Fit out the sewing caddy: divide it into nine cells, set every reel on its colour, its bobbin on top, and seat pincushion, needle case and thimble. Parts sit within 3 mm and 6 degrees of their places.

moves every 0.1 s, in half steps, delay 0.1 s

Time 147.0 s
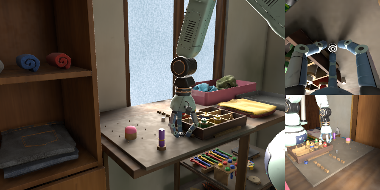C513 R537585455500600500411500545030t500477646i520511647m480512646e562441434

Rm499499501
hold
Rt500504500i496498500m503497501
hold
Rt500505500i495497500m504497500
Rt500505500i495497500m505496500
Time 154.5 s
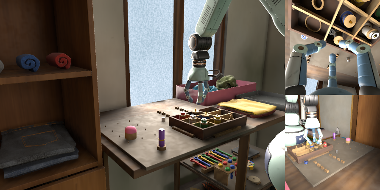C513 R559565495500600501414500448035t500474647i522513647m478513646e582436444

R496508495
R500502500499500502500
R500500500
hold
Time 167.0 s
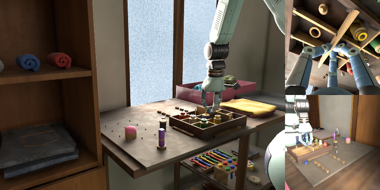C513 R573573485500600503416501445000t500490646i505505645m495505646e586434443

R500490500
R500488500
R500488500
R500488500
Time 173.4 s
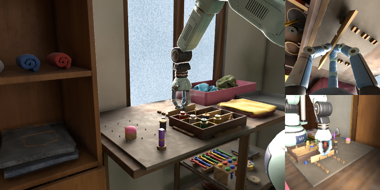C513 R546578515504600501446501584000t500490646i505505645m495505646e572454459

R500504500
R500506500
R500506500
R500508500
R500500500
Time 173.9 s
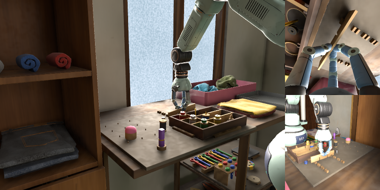C513 R546578515504600502446501584000t500490646i505505645m495505646e572454459

hold
hold
hold
hold
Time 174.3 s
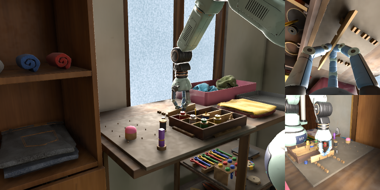C513 R546578515504600501446501584000t500490646i505505645m495505646e572454459

hold
R500498500
hold
R500498500
R500500500500502500500
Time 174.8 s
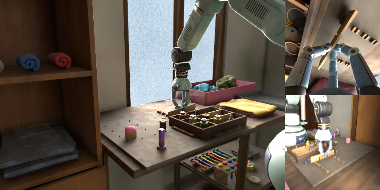C513 R546578515504600501446501584000t500490646i505505645m495505646e572454459

R500504500
R500506500
R500506500
R500506500
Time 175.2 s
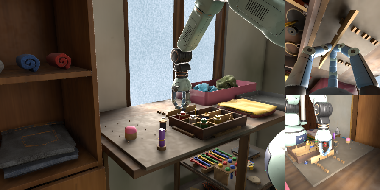C513 R546579515504600501447501585000t500490646i505505645m495505646e572455459

R500506500
hold
hold
Rt500523486i474483478m526483477
Rt500511494i487492491m513492491
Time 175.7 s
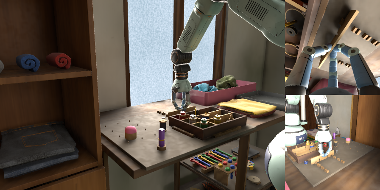C513 R546580515504600501447501585000t500490646i505505645m495505646e572455459

Rt500499500i501500500m499500500
Rt500498500i502501500m498501500
R500502500t500496500i504502500m497502500
Rt500493500i507503500m492503500
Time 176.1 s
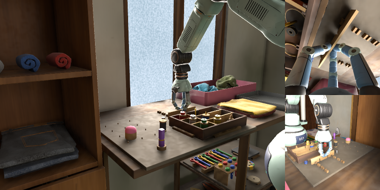C513 R546580515504600501447501585004t500487647i507506646m493506646e572455459

Rt500492499i507503500m492503500
Rt500497500i506502501
R500498500
R500482500500502500500
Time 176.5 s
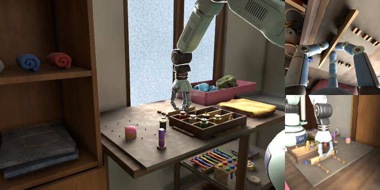C513 R546580515504600501447501585019t500480646i514509646m486509646e572455460

R504462498500506500500
R517450484498524499500i501500500
R532444471498548499500
R542452463498564499500
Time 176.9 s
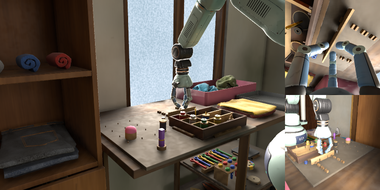C513 R548573513504600501454501589020t500482646i515509646m485510646e574450456

R545466458497570498500
R546486456498570496500
R548502457499568494500
R537520467498554496500
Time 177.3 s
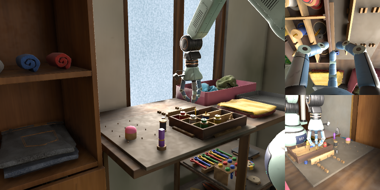C513 R558565504506600497504502600020t500482646i516509646m485510646e579441450

R521536482499534497500
R509532494499518497500
R501514498500506500500
hold
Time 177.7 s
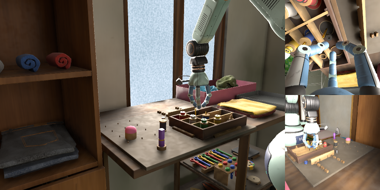C513 R563571499507600495533502594020t500482646i516509646m485510646e580442451

hold
Rt500495500i504502500m503498500
Rt500486500i509505500m503497500
Ri510506501
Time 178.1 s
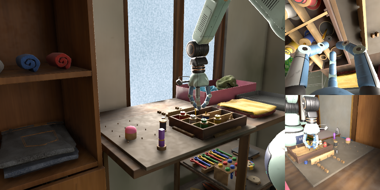C513 R563571499507600495533502594021t500481646i516509646m485509646e580442451

Rt500492500i511507501
Ri512507501
Ri512507500
Ri512507500
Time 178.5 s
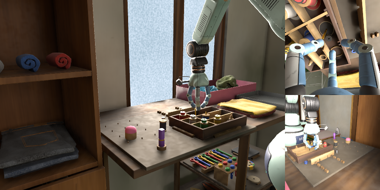C513 R563571499507600495533502594037t500468647i529517647m488507646e580442451

Ri512507499
Ri509505499
hold
hold
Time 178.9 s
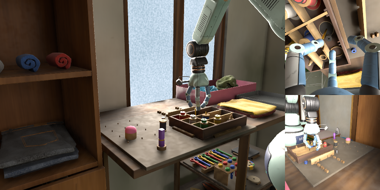C513 R563571499507600495533502594047t500468647i543525647m488507646e580442451

hold
R502502501500502500500
R503504499498504499500
R501510498
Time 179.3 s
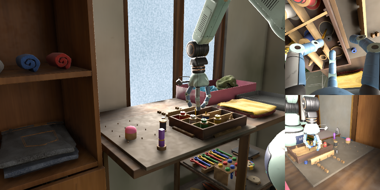C513 R563571499507600495534503594049t500468647i545526646m488507646e580442451

R500516500
R500522500
R500526500
R500526500
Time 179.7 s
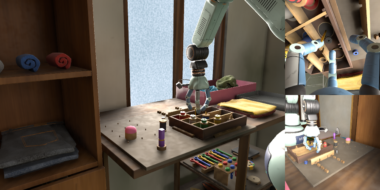C513 R564575499507600494535503594049t500468647i545526646m488507646e579444453

R500526500
R500526500
R500522500
R500516500
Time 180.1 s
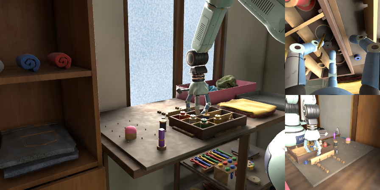C513 R564581499507600494535503594049t500468647i545526646m488507646e578447456

R500512500
hold
R500502500
hold
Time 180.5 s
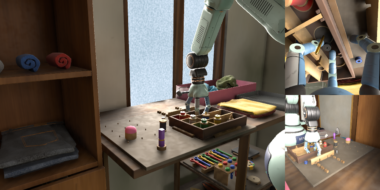C513 R564583499507600494535503594049t500468647i545526646m488507646e577449457

hold
Rt500503501
hold
Rt500503501
Rt500505500
Rt500505500
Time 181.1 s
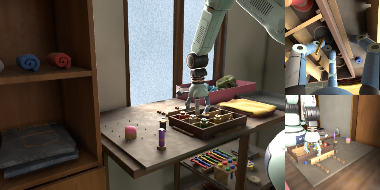C513 R564583499507600494535503594047t500471648i545526646m488507646e577449457

Rt500506499
Rt500506499m501500500
Rt500506499
Rt500506499m502498500
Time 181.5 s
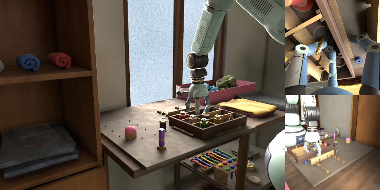C513 R564583499507600494535503594044t500477647i545526646m488508647e577449457

Rt500506499m501496500
Rt500507498m501494499
Rt500507498
Rt500507497m503493497
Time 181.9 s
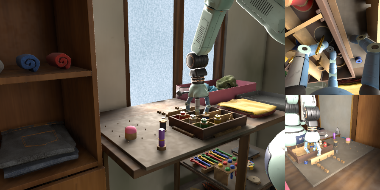C513 R564583499507600494535503594042t500480647i545526646m487509648e577449457

R503496499
R504492500
R503486499
R501478498
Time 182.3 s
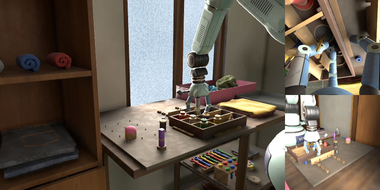C513 R564582499507600494535503594042t500481647i545526646m486510648e578448457

R500472500
R502470501
R500468500
R499468502
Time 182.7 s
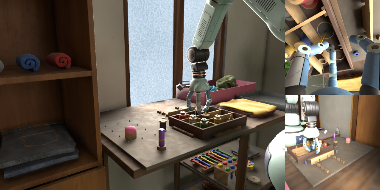C513 R564576499507600494535503594042t500481647i545526646m486510648e579445454

R495460504500498500500
R487456513502494501500
R470466533501488503500
R455484550501480503500
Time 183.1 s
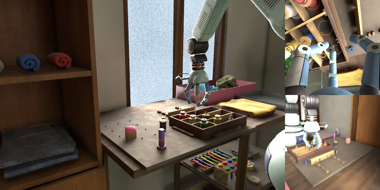C513 R562567501506600495532502595042t500481647i545526646m486510648e581441450

R447504559502476504500
R447518559504474505500
R447524559503474507500
R450528558503474507500
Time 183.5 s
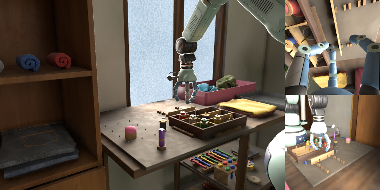C513 R551568514504600498513502599042t500481647i545526646m486510648e577447455

R451536556504474505500
R455542550504478505500
R469546535502486504500
R483544520503492502500
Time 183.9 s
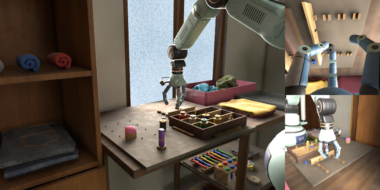C513 R540577526501600499496501600042t500481647i545526646m486510648e572460463

R493526507
hold
hold
R500506500
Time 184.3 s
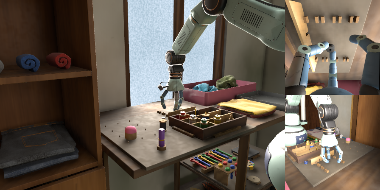C513 R539581527500600501494499600042t500481647i545526646m486510648e570465466

R500512500
R500512500
R500508500
R500506500
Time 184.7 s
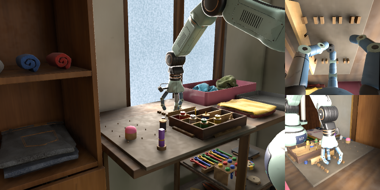C513 R539583527500600501494499600042t500481647i545526646m486510648e570466466

R500504500
hold
hold
Rt500497499i495497500m497502500
Ri496498501
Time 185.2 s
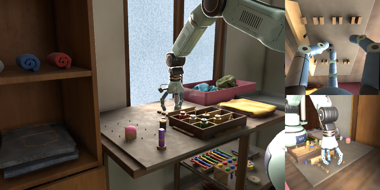C513 R539584527500600501494499600042t500481647i545526646m486510648e569467467

Rt500497499
Rt500497499i497498501m497501500
Rt500495500i496497500
Rt500494501i496497500m498500499
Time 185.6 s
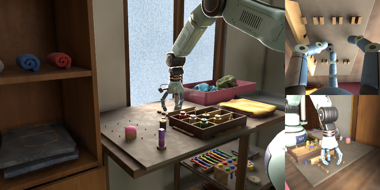C513 R539584527500600501494499600044t500478645i541524647m483511648e569467467

Rt500493501i496498500
Rt500494501i496498500m499500499
Ri496498500
Ri496498500
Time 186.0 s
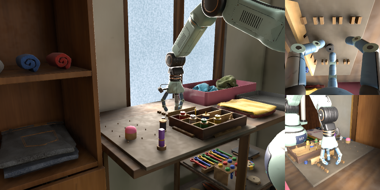C513 R539584527500600501494499600047t500470646i536521647m481511647e569467467

Ri496498500
Ri496498500
R500496500t500506500i494496499m501499500
R502472497500492500500t500511500i488493499
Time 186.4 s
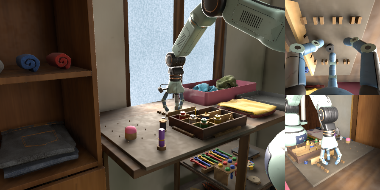C513 R539584527500600501494499600045t500468647i532518647m481512647e569467467

R506446490500480500500i488493499
R519438469498456499500t500505500i491495500m501499500
R530448452498434499500t500502500
R532472449500438500500t500502499i498499499m504498499
